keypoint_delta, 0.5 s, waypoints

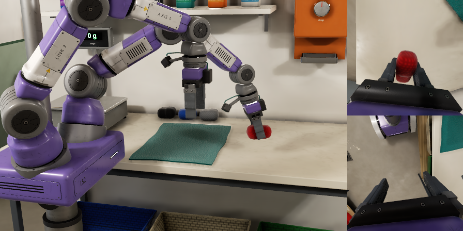R 51 349 1274, 0 100 0, 29 0 96, 94. L 284 524 1566, 28 96 1, -4 0 100, 44. Camera 1469, -1 28 96, 100 3 0

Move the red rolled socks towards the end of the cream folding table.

R500500500 L579540459502500493502500512
